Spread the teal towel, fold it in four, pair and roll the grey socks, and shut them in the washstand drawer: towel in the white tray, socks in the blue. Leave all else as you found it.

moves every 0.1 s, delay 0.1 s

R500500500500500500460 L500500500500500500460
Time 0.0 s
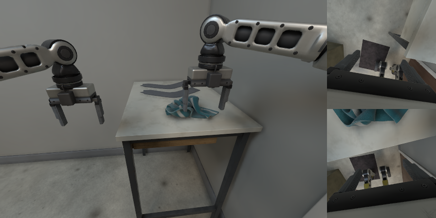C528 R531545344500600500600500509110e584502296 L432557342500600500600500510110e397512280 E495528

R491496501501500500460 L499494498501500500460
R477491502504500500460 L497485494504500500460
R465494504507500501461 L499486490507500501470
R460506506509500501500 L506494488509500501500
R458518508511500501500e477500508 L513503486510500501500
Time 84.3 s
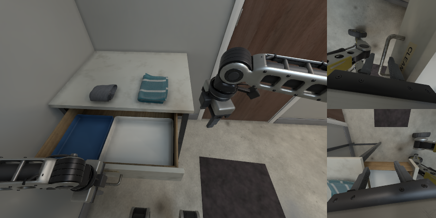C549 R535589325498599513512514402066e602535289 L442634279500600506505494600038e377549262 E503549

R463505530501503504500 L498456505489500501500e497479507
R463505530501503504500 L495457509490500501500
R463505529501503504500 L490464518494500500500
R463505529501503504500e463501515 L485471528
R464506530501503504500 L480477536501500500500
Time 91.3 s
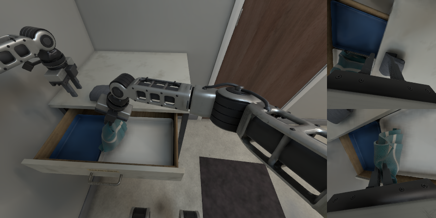C549 R445605328451587503587549495008e537551300 L406589358500600507497493600038e387534285 E503549

R545521497500499494500e534504504
R548521497500500493500
R547522498499500491500
R544525498499500490500
R541528498499500490500
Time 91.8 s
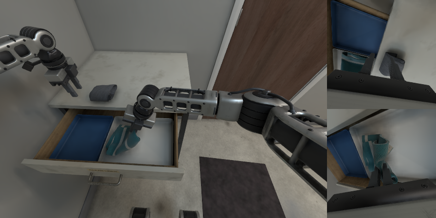C549 R469617326463593502593537495008e555554301 L406589358500600507497493600038e387534285 E503549

R536529497499500490500
R531528498500499490500e507503498
R525526499500499491500e502502499
R519523500500500492500
R511514499
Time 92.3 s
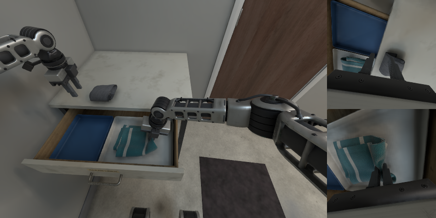C549 R486633325478598501597522495008e562557299 L406589358500600507497493600038e387534285 E503549

hold
hold
R500500500499500499500
hold
R500500500500500499500
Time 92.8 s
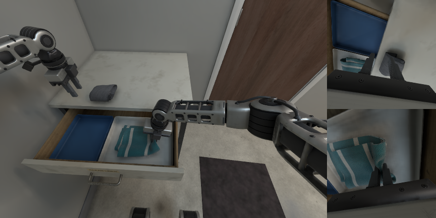C549 R488635325481598501598519495008e562558299 L406589358500600507497493600038e387534285 E503549

R500500500
R500500500500500500532 L502500502500500500540
R501500500 L511501512499503500540
R502499500500500499500 L521502524498507500540
R504496500500500498500 L526503530498508501532
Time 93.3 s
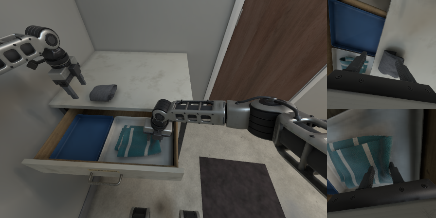C549 R488635325481598501598519495040e562558299 L410590362501600506500494600092e389534287 E503549

R505492500500500496500 L525504529498508501500e536497530
R508485499500500493500 L521505524498507500500
R511478499499500491500 L517506519499505500500
R516470499499500492500 L510509512500503501500
R520464499499500493500 L505512507500502501500
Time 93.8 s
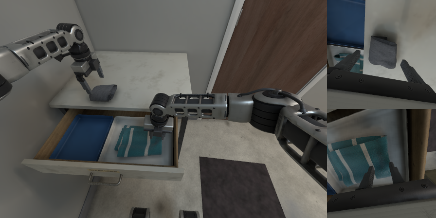C549 R492627325492600500600508495040e562553301 L421593375500600502513498599110e407534302 E503549

R523460499500500495500e518474506 L502514503
R525459498500500496500e522472504 L501514501
R530463496 L499514499
R533468494499500498500 L500514500
R538474492 L500514500
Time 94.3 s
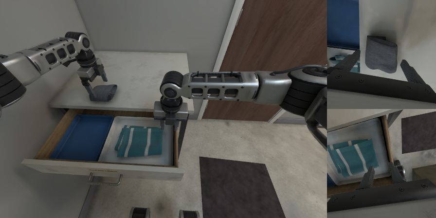C549 R507606323499600500600501494040e573540303 L422600376500600502514498599110e411537304 E503549

R542479490 L500514500
R545482488 L500514500
R546483487 L500514500
R546484487e540485475 L500514500
R542485488e536486474 L500513500
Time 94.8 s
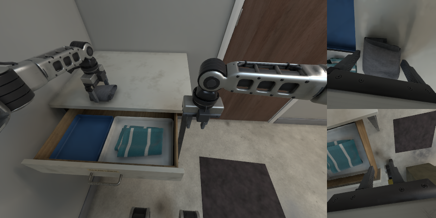C549 R530595317500600500600500494040e595534294 L422608376500600502514498599110e413541304 E503549

R526491493 L500508500
R509497498
hold
hold
L500500500
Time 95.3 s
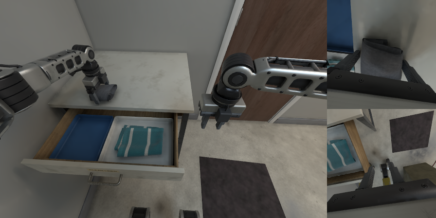C549 R539591315500600500600500494040e605530287 L422610376500600502514498599110e414543304 E503549

hold
L500500500500500500460
L500500499500500500460
L500500499500500500460
L500500499500500500490
L500500499500500499490
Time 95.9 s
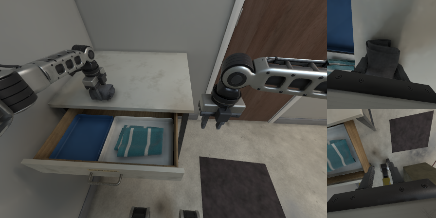C549 R539591315500600500600500494040e605530287 L422610376500600502514498599059e414543304 E503549

L500500499500500500490
L500500499500500500490
L500501498500500500490
L500494497500500500490
L499483496500500500490
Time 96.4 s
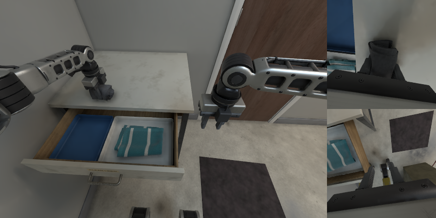C549 R539591315500600500600500494040e605530287 L422610375500600502514498599038e412543303 E503549

L499474496500500500490
L500471496500500500490e489485498
L500477496500500500490
L499489498500500500490
L500498499499500500491
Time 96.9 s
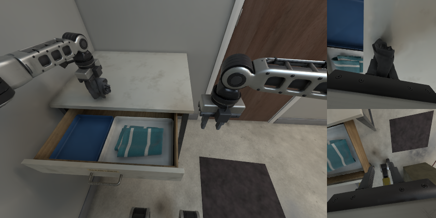C549 R539592315500600500600500494040e605530287 L421598373500600502514498599019e406538301 E503549

L500500500500500500491
L500500500500500500491
hold
L496500489500499499500
L489499469500498500500
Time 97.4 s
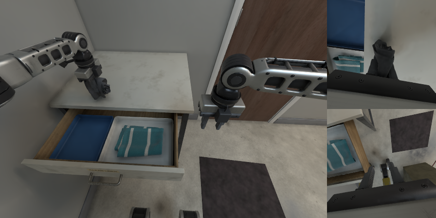C549 R539592315500600500600500494040e605530287 L421598372500600501514499599017e406537301 E503549

L482498455500497500500
L481498452499496500500
L483502454e465495463
L485506458499497499500
L487515464499497499500
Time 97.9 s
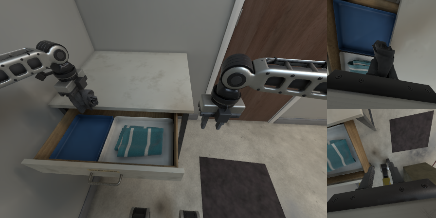C549 R539592315500600500600500494040e605530287 L412598349499600501509499600017e386537284 E503549

L489524471
L491534477500499500500
L492542482500499500500
L494545486
L495543490
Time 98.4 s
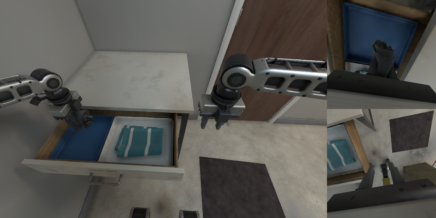C549 R539592315500600500600500494040e605530287 L407615335500600500506500600017e379539272 E503549

L497539492
L497535494e504509503
L499530496
L500525499
L499517499
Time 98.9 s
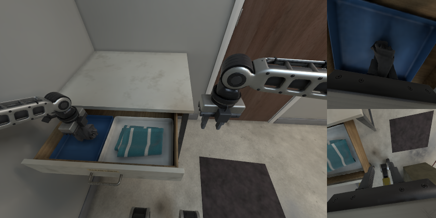C549 R539592315500600500600500494040e605530287 L406635332500600500506500600017e381545273 E503549

L500507500
L500501500
hold
hold
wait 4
L500498501500500500540
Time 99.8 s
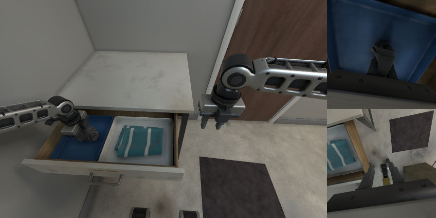C549 R539592315500600500600500494040e605530287 L406638332500600500506500600017e382547274 E503549

L500496500500500500540
L500489500500500500529
L500480499
L500467497
L501458495
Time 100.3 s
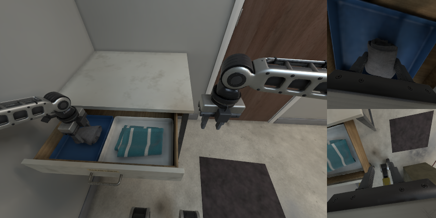C549 R539592315500600500600500494040e605530287 L406631332500600500506500600069e381545272 E503549

L506458487
L511464478
L517472468
L522479460
L524485455498499500500
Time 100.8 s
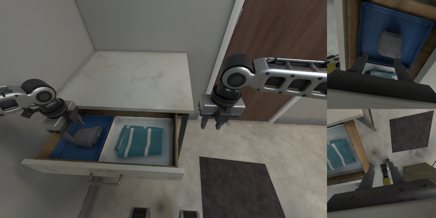C549 R539592315500600500600500494040e605530287 L413611318500600501506499600069e373535261 E503549

L525490453496499500500
L525497452494500500500
L524502451492500500500
L524505449490500500500
L523505453489500500500
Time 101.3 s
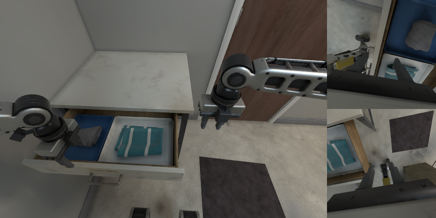C549 R539592315500600500600500494040e605530287 L425609294499600491505509599069e372533255 E503549

L514504471
L505502490497500500500
hold
hold
L500504498502500500460
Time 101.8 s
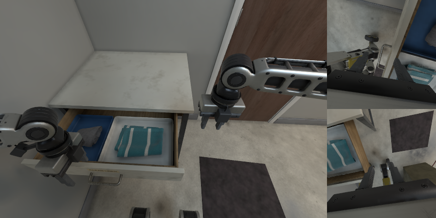C549 R539592315500600500600500494040e605530287 L430610284499598483505517598069e372535256 E503549

L500508496503500500460
L500511495504500500460
L501514496505500499470
L504519497508500499500
L507524499511500500500e501505503
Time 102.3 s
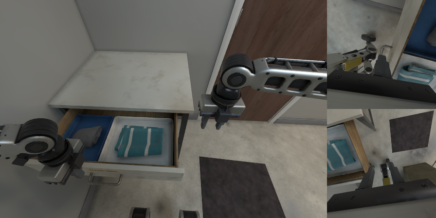C549 R539592315500600500600500494040e605530287 L430616282499600490505510599000e372535254 E503549

L508525504512500499500
L508522510513500499500
L508516517512500499500
L507508528510501499500
L506502539509500500500
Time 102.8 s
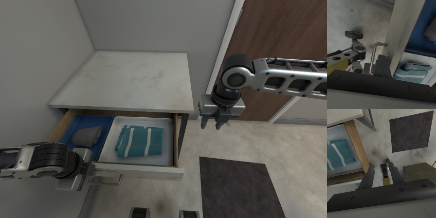C549 R539592315500600500600500494040e605530287 L434627287501599512505488599000e373540257 E503549

L505500551509500500500
L505500558508500499500
L505500559507501499500
L505499559507501499500e512506524
L505499559508500499500
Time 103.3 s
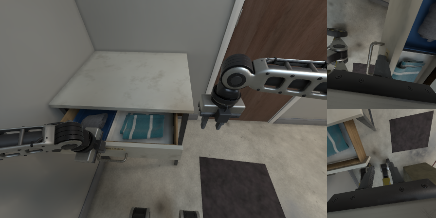C549 R539592315500600500600500494040e605530287 L436627312501597523506477597000e377545266 E503549

L505499559508500499500
L505498558507500499500
L505498556507500499500
L505498552507501499500e516504521
L504498543505501499500
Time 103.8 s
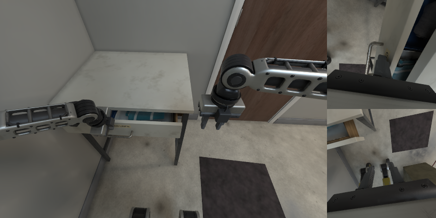C549 R539592315500600500600500494040e605530287 L438628340501594534505466594000e385549277 E503549

L504498534
L503497525
L503497519502500499500
L503497514
L503498512
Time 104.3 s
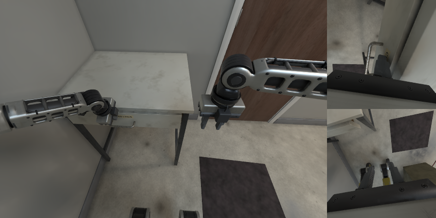C549 R539592315500600500600500494040e605530287 L438628352501593536505464593000e391550284 E503549

L503498511
L502498510
L502498509
L502498508
L502497507
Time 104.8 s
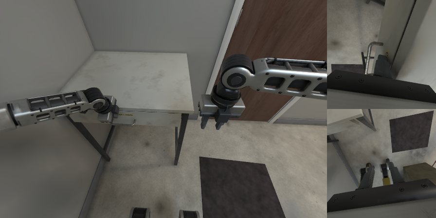C549 R539592315500600500600500494040e605530287 L438628355501593536505464593000e392551286 E503549

hold
hold
L499491486501500499540
L495484466500500499540
L489482454498500500540e473483474
L486479456497500500514
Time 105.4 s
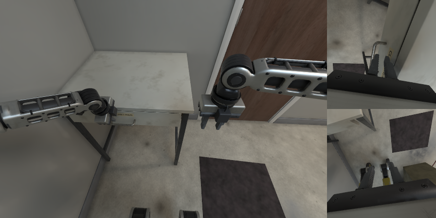C549 R539592315500600500600500494040e605530287 L437624348502593536505464593031e387549281 E503549

L484477459495500500500
L481475461493500500500
L478472464492500500500
L476469466492500501500
L475468467492500501500
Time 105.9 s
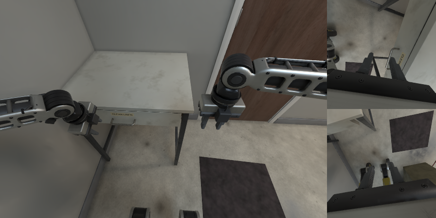C549 R539592315500600500600500494040e605530287 L428611327502596528505472596045e376538266 E503549

L476470470492500500500
L485481481494500500500
L494493493
L499499499
hold
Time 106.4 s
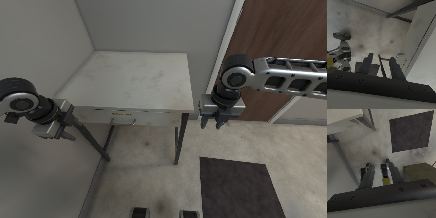C549 R539592315500600500600500494040e605530287 L419599315501598518505482598045e371530253 E503549

hold
hold
hold
hold
hold
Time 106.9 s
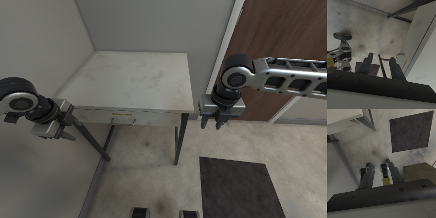C549 R539592315500600500600500494040e605530287 L419599315501598517505483598045e371530253 E503549

hold
hold
hold
hold
hold
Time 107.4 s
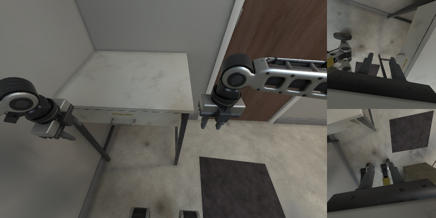C549 R539592315500600500600500494040e605530287 L419599315501598517505483598045e371530253 E503549

done
